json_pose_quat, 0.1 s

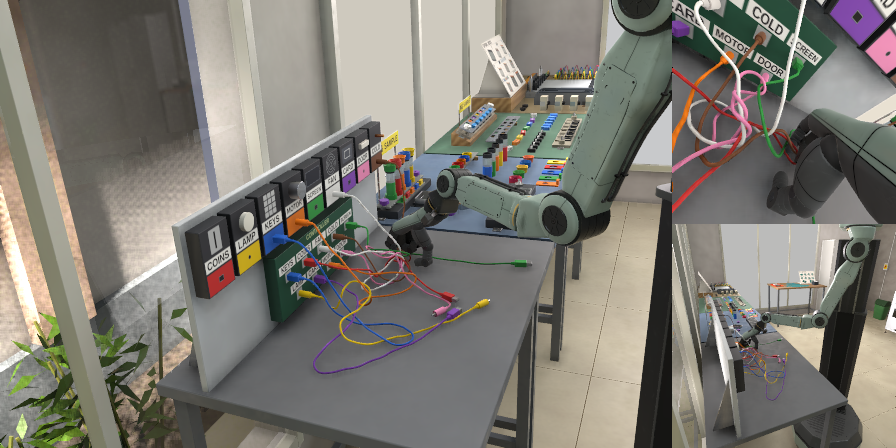R 247 -575 857, 1 -1 -100, 48 -88 1, 20, tips 22 29 129, 23 84 130, 8 53 90, -13 49 80. Base. Camera 825 767 1550, -26 -89 -36, -95 31 -8
{"arm": {"position": [0.247, -0.575, 0.857], "rotation": [0.007, 0.969, 0.246, 0.001], "gripper": 0.020, "thumb": [0.022, 0.029, 0.129], "index": [0.023, 0.084, 0.130], "middle": [0.008, 0.053, 0.090], "ring": [-0.013, 0.049, 0.080]}, "base": [0.000, 0.000, 0.000]}

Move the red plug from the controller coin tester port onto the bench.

{"arm": {"position": [0.247, -0.575, 0.860], "rotation": [0.024, 0.969, 0.246, 0.007], "gripper": 0.034, "thumb": [0.020, 0.018, 0.135], "index": [0.020, 0.094, 0.137], "ring": [-0.013, 0.048, 0.080]}}
